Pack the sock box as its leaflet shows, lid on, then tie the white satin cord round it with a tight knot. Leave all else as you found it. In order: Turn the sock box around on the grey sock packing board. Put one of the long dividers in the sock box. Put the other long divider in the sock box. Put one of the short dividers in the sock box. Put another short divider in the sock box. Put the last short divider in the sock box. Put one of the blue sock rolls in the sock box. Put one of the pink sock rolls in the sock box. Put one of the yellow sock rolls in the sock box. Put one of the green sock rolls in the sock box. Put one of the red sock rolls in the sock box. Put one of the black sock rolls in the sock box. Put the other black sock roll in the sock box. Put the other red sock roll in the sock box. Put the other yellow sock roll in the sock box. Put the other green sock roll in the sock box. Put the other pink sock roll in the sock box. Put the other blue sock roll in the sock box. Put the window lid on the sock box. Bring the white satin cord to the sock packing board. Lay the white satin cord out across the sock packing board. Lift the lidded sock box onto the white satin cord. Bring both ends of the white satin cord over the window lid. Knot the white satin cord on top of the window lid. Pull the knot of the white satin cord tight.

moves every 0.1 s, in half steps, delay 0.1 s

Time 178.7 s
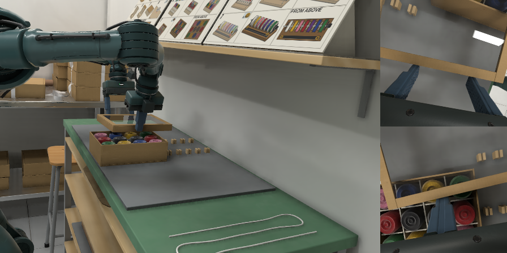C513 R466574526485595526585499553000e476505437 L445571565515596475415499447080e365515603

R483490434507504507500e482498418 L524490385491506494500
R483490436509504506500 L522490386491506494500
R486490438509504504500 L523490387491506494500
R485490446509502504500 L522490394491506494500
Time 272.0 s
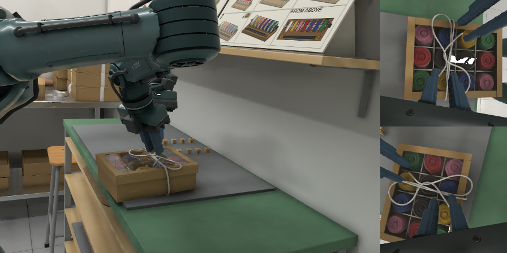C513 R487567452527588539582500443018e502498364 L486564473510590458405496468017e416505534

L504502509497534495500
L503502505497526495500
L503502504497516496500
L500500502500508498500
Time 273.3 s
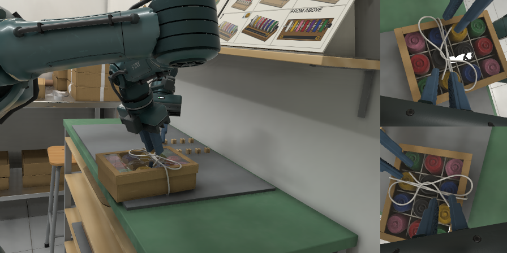C513 R487567452527588539582500443018e502498364 L487567474501586448400500498017e419513534

L500522490490504500500
L499520496496502499500
L500518498
hold
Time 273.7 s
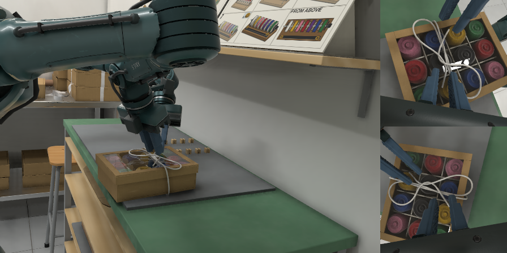C513 R487567452527588539582500443018e502498364 L487572471499581441400500503017e419518533

L500510500
L500510500500500500497
hold
L500510500502500500497
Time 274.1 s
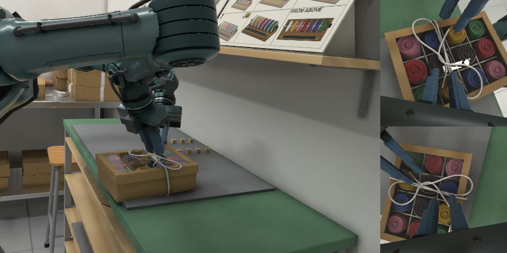C513 R487567452527588539582500443018e502498364 L487572471498581441400500503015e419519533

L502510500502500500497
L502508500502500500497
L502508500500500500497
hold
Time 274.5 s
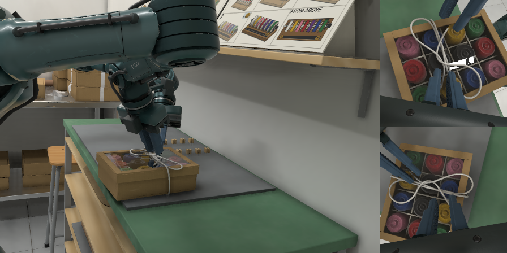C513 R487567452527588539582500443018e502498364 L487572472498581441400500503011e420519533

L500510498502500500497
hold
L502508498500498498497
hold
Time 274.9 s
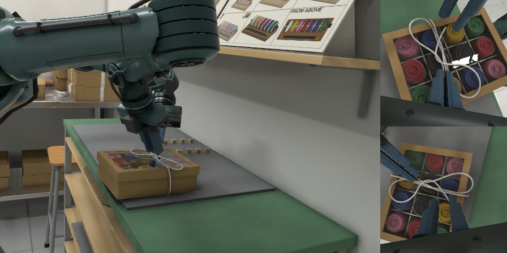C513 R487567452527588539582500443018e502498364 L487572472498581441400500503002e419519533

hold
L502510500502500500500
Le505496497
L502510498502500500507
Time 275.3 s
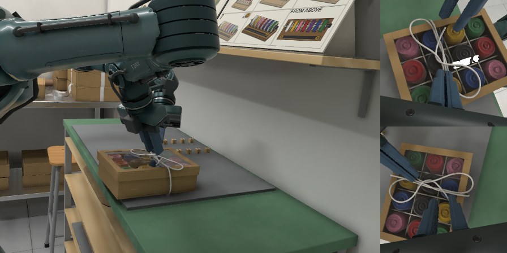C513 R487567452527588539582500443018e502498364 L487572472498581441400500503001e419519533

hold
hold
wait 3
R502502502502496500500 L498508502
R502502502502492500500 L497506507
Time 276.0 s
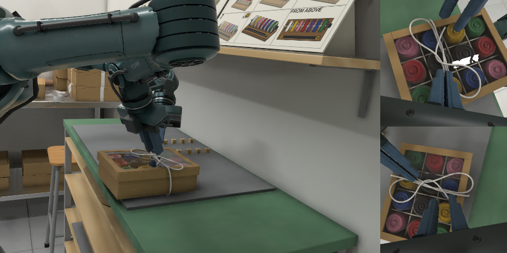C513 R487567452527588539582500443018e502498364 L487572471498581441400500503002e420518533

R500504502505484497500e498498482 L496504511
R499504504507476496500 L495502515
R499502506509472496500 L494500520
R499502506509472496500 L494498520
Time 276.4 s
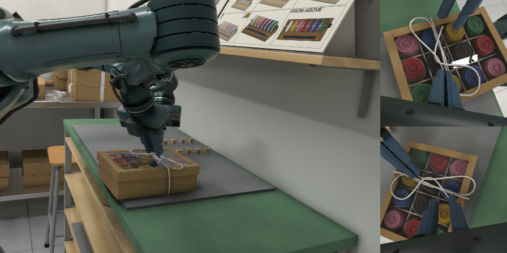C513 R487568453523586546589500455018e502499359 L486572473498581441400500503002e418518534

R499504504509472496500 L493496518
R499504504509474496500 L495494515
R498504502507480496500 L496496513
R500502502504488497500 L498496509
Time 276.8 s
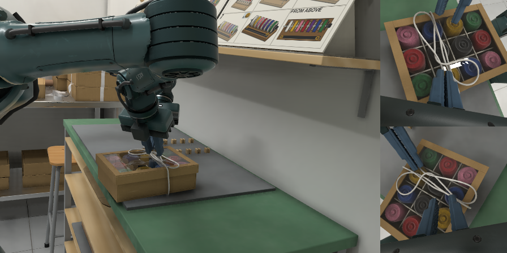C513 R487569454516582555596500472018e502501355 L485571477498581442400500503002e416518535

R498500502502494500500 L499498504
R500500500
hold
hold
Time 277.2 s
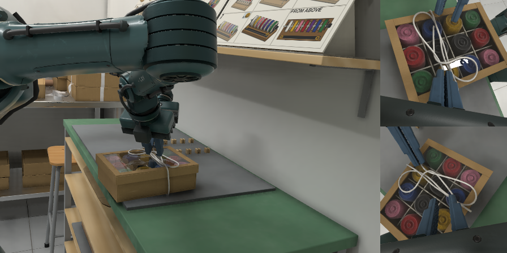C513 R487569454513581557598500478018e502502354 L485571478498581442400500503002e416517536

hold
hold
hold
hold
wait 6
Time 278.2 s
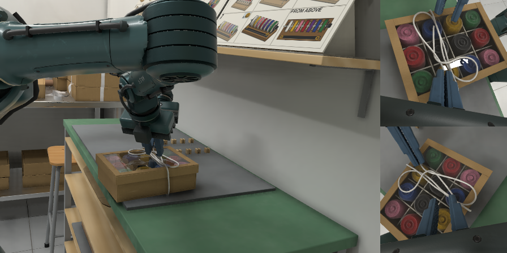C513 R487569454513581557597500478018e502502353 L485571478498581442400500503002e416517536

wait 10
R501500504500496500500
R504500509500490500497
R507502515500480500500e499486506
R508502521500472500500
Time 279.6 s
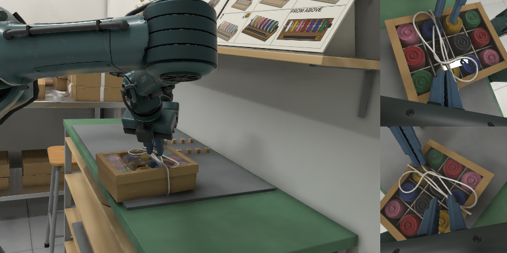C513 R487569455510581558599500483015e502502354 L485571478498581442400500503002e416517536

R509502525500470500500
R511502526500468500500
R511502524502468500500
R509500523502470500500
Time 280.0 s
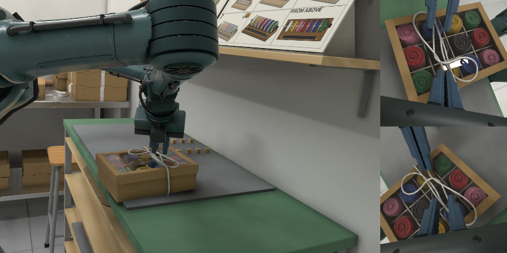C513 R490570461495581558600500509015e502500358 L485571478498581442400500503002e416517536

R507500517500478498500
R504500511500486498500
R501500506500492500500
hold
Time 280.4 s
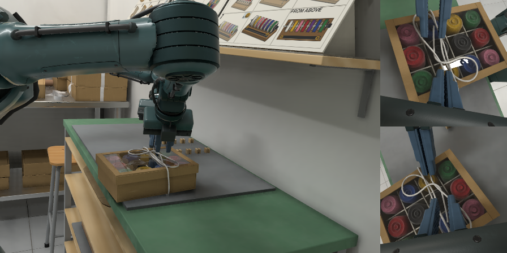C513 R491570464488581557598500521015e503503360 L485571478498581442400500503002e416517536

hold
hold
R500508498e500496500
R502514498
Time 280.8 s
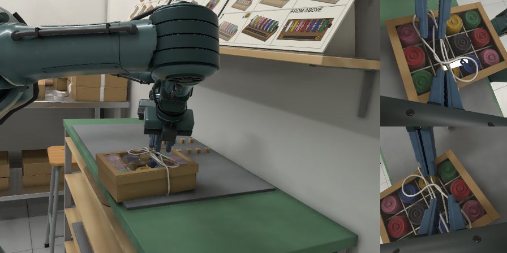C513 R491570464488581557598500521015e503503360 L485571478498581442400500503002e416517536

R500518500
R500522500
R500518500
R500514500
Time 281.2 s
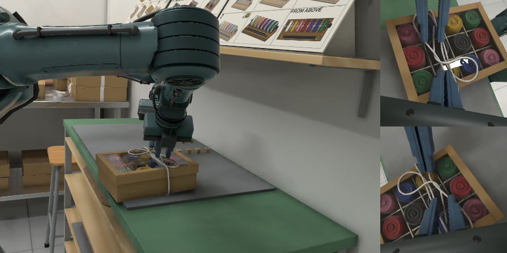C513 R491574464488581557598500521015e503504361 L485571478498581442400500503002e416517536

R500510498500500500497
R500508498 L500500502
R500508500500500500493
R502508500500502500497
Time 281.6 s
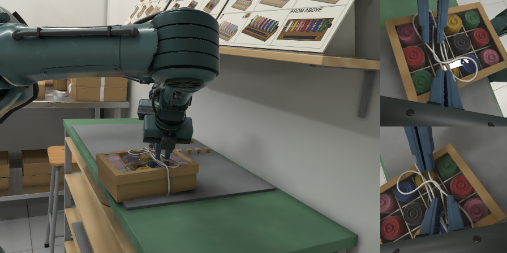C513 R490574464488581558598500521008e503504361 L485571478498581442400500503002e416517536

R504506499498502500497 L500500500
R502506500498500500497
R504506499
R504506499500500498497
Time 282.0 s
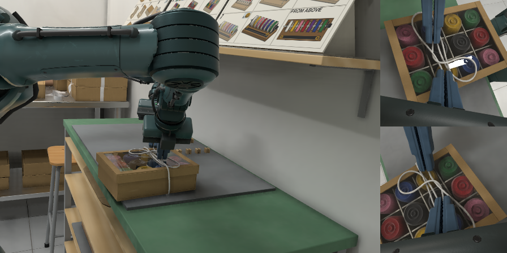C513 R490575464488580558598500521002e503505361 L485571478498581442400500503002e415517536

hold
hold
hold
hold
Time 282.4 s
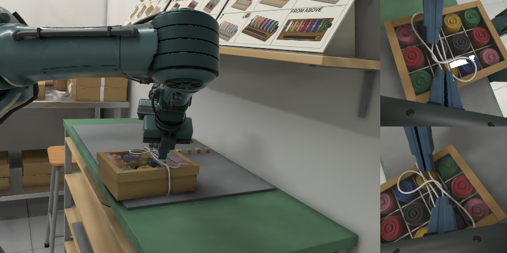C513 R490574464488580558598499521000e503505360 L485571478498581442400500503002e415517536

hold
R506500491
R511494482
R512490479
R509486482
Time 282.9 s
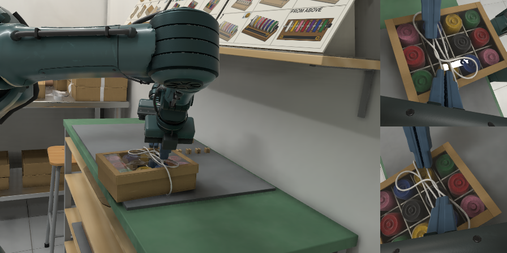C513 R492573461488581558598499521000e503504357 L485571478498581442400500503002e415517536

R506490491
hold
hold
R500496500500500500514
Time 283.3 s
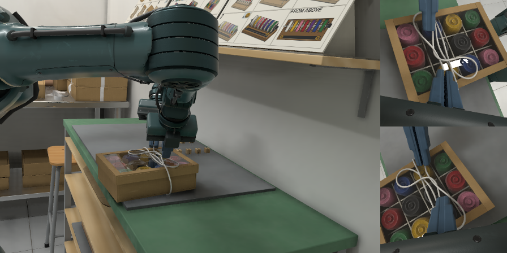C513 R493572460488581558598499521000e502504356 L485571478498581442400500503002e415517536

R498492498500500500525
R498490498
R498490498500500500526
R498490498
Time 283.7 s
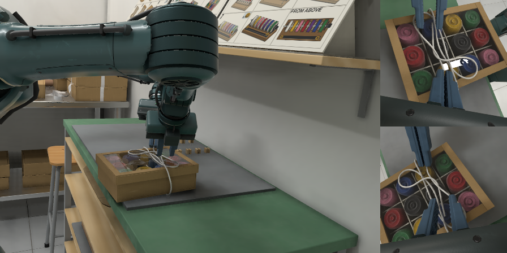C513 R493570460488581558598499521028e502503355 L485571478498581442400500503002e415517536

R498492500
R498494500
hold
R500500500
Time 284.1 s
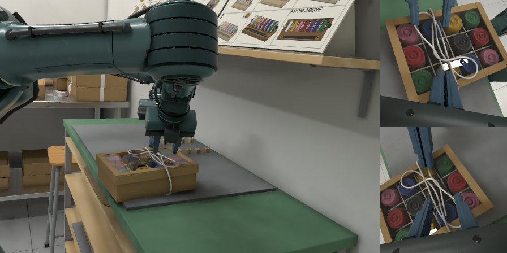C513 R492569459488581558598499521036e502503355 L485571478498581442400500503002e415517536

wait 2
L502500502500494500500
L507500503500486500500
L511500506500476500500
L514498507500468500500
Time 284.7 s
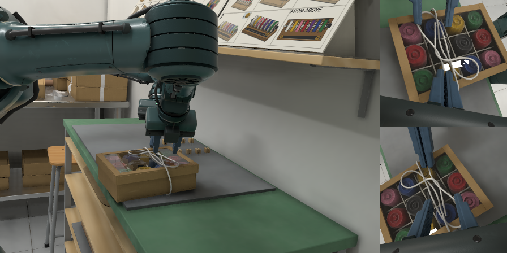C513 R492569460488581558598499521036e502503355 L486571478502581442400500496002e414517537

L514498507500464500500
L514500507500466500500
L511500506500472500500
L509500506500482498500
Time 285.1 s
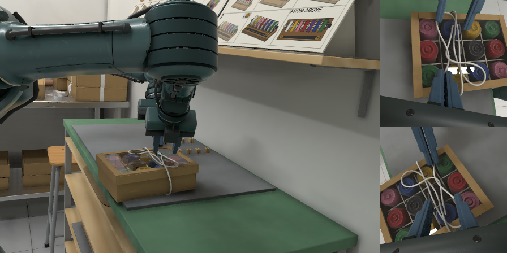C513 R492569460488581558598499521036e502503355 L488571480515581444403500474002e411516538

L505500503500492498500
hold
hold
L507500503
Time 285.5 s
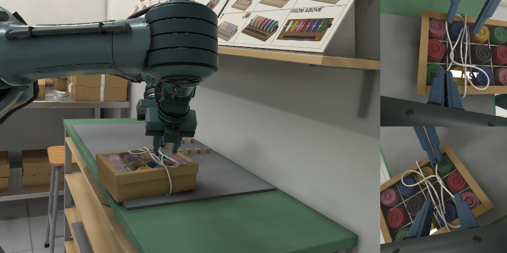C513 R492569460488581558598499521036e502503355 L490571481521581445406501466002e409516539

L515498505
L520498508500500502500
L520498508
L520498508500498500500
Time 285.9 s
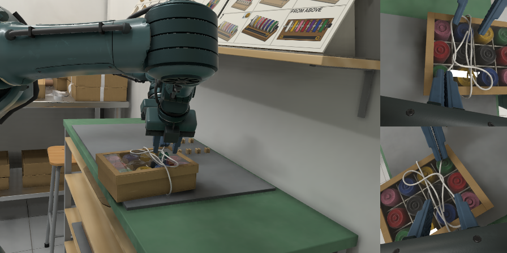C513 R492569459488581558598499521036e502503355 L493570482520581445406500466002e412516538

L518500507
L511500504
hold
hold
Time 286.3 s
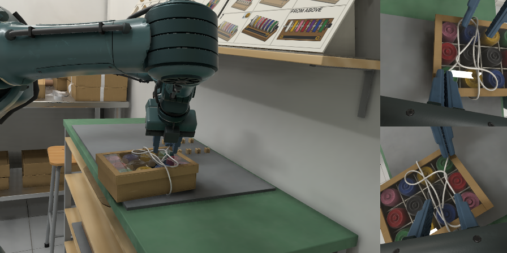C513 R492569460488581558598499521036e502503355 L496570483521581445406500465002e414516537

hold
R500500502500504500500
R499500504502512500497
R499502506504520499500
R500504508504528499497
R500502510504532501500
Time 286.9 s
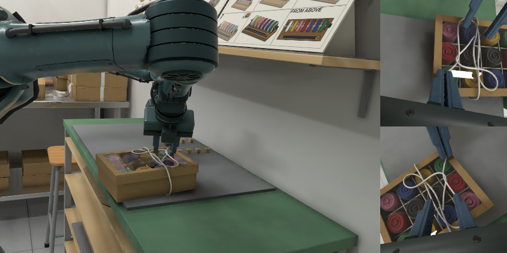C513 R492569460493580560599499513033e502501355 L496570483521581445406500465002e414516537

R500502510504534501497
R500504510504534501500
R498504511504534499497
R500502510504534499500
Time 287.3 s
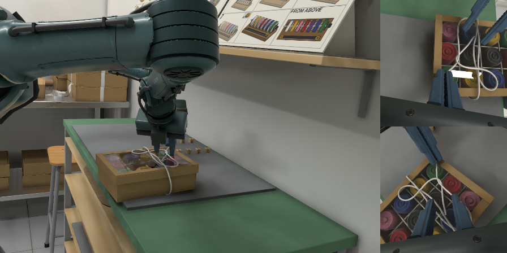C513 R492570463508578562599499488027e502502358 L496570483521581445406500465002e414516537

R500502510504532499497e505516524
R502502508504532501500e503516526
R500502508504532501497e503518528
R499502506504524499500e503516524
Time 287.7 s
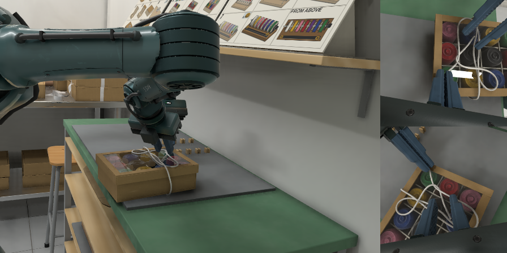C513 R492570465525576560592500462018e504507364 L496570483521581445406500465002e414516537

R501502504502516500497
R500500502502508500500
R500500500
hold
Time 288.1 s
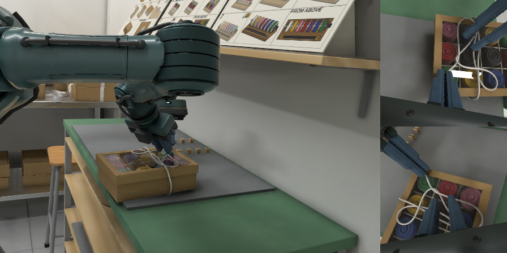C513 R492570466532574559588500452015e504508366 L496570483521581445406500465002e414516537

hold
R502510500
R504522501498500500497
R504526501
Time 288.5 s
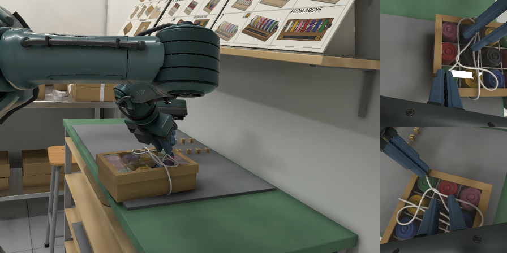C513 R492572466532574559588500453015e504509367 L496570483521581445406500465002e414516537

R500522500
R500512500
hold
R500510498498500500497
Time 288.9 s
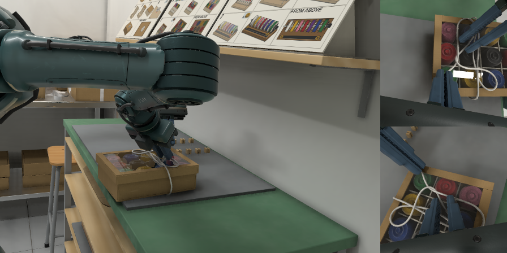C513 R493574466532574559588500453012e504511367 L496570483521581445406500465002e414516537

hold
R498508498498500502497
hold
R496510501498498502497
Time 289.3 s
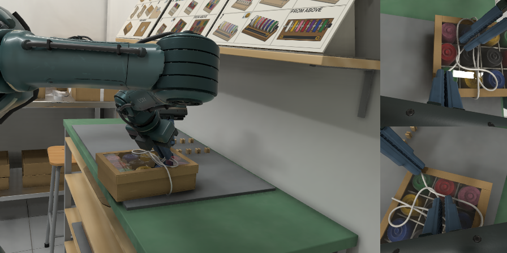C513 R493574466533574559588499452006e504511367 L496570483521581445406500465002e414516537

hold
hold
R496510501498500502500
hold
hold
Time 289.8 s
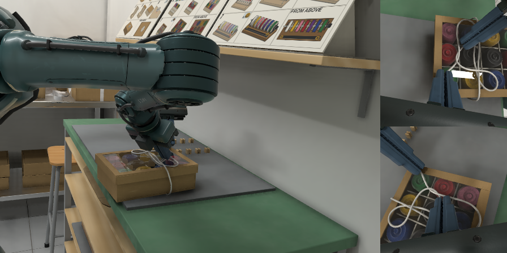C513 R493574466533574559588499452001e504511367 L496570483521581445406500465002e414516537

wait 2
R499498496 L494498501
R504486487498498502500 L489494504
R511474475496492501500e495466466 L483490505502500500500
R517470462494484501500e491456447 L479490506502500502500e484484509
R519480453490474500500 L472490512505498503500
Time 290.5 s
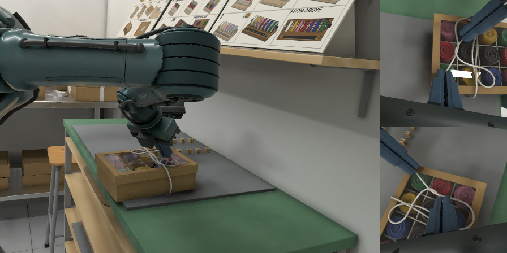C513 R494571463531575559589499455001e504508363 L494569484521581446406500465002e411516538

R521492451486468501500 L467490519505496503500
R521500451484466501500 L460494524509496504500
R521500451486466501500 L458498527509494506500
R520500449485466499500e484478458 L459498529511494506500
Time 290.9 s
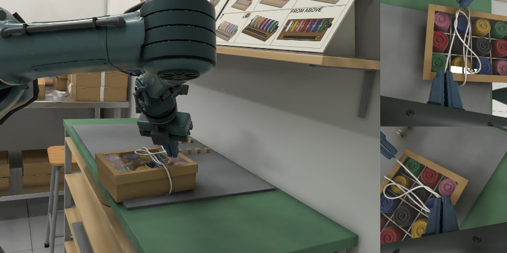C513 R499569451516582555598496478001e500500348 L485567488520585451407500462002e403511542

R522500449485466499500e485482466 L457500531511492506500
R521500451485464499500e487494468 L458500533513492506500
R520500449486464501500 L457500531514494507500
R520500447486464501500 L457500531512494508500
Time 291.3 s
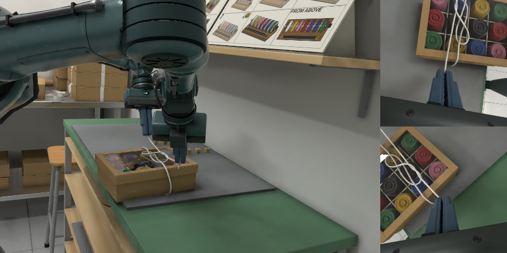C513 R504569440503587549600494504001e497498340 L476567495519589460410500457002e395508545

R520502447485464499500 L459500529511492506500
R522502447484464499500 L461500528511492506500
R522500447484464499500 L464500525511494506500
R522500449485466499500 L472500522509496504500
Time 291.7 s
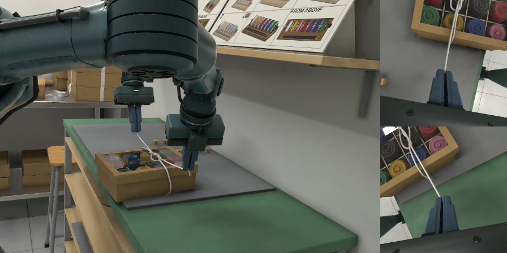C513 R508569430492591540596496527001e496500336 L469567500518593467412500452002e390506546

R519502453487470498500 L479500516507496503500
R515500464490476500500 L484500513
R510500478492484500500 L487500509503498504500
R506500489
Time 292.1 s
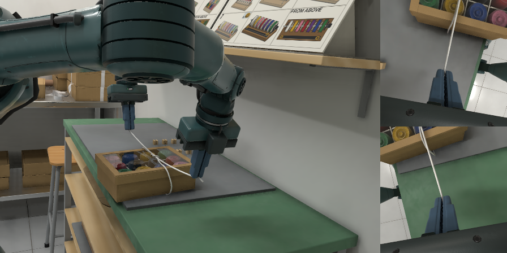C513 R512569420485595529588500548001e495501335 L464567504516595473414500450002e385506547

hold
L500502500
hold
hold
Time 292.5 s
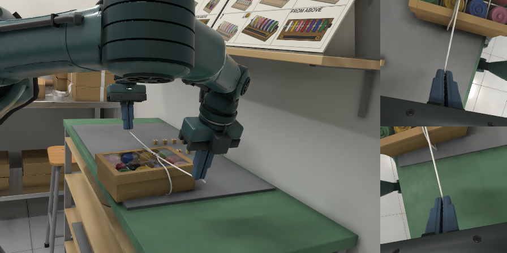C513 R513569419484595526586500550001e495501335 L463567505515595474414500449002e385506547

hold
hold
hold
hold
